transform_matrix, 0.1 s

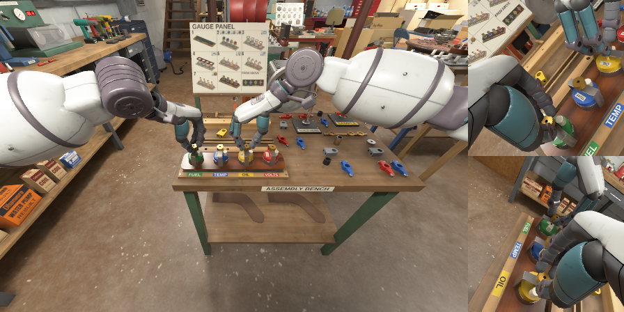R 689 -42 107, 0 4 -100, 8 100 4, 10, tips 20 42 153, 34 73 155, 9 73 154. L 686 132 106, 4 -1 -100, -89 45 -4, 11, tips 22 -43 153, 33 -73 154, 9 -74 154. Base. Head 0 43. Camera 261 0 450, 73 0 -68, 0 -100 0
right matrix: -0.997 0.076 -0.001 0.689 0.076 0.996 0.044 -0.042 0.005 0.044 -0.999 0.107; gripper: 0.010; thumb: 0.020 0.042 0.153; index: 0.034 0.073 0.155; middle: 0.009 0.073 0.154
left matrix: -0.453 -0.890 0.045 0.686 -0.891 0.453 -0.007 0.132 -0.014 -0.043 -0.999 0.106; gripper: 0.011; thumb: 0.022 -0.043 0.153; index: 0.033 -0.073 0.154; middle: 0.009 -0.074 0.154
base: 0.000 0.000 0.000
head: 0.001 0.750

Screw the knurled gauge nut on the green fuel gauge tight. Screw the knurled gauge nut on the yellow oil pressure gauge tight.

right matrix: -0.925 0.380 0.022 0.687 0.380 0.924 0.049 -0.042 -0.002 0.054 -0.999 0.107; gripper: 0.000; thumb: 0.023 0.051 0.150; index: 0.033 0.069 0.154; middle: 0.008 0.068 0.152
left matrix: -0.713 -0.701 0.037 0.686 -0.702 0.712 -0.038 0.133 0.000 -0.053 -0.999 0.105; gripper: 0.000; thumb: 0.022 -0.052 0.150; index: 0.032 -0.069 0.153; middle: 0.009 -0.070 0.152
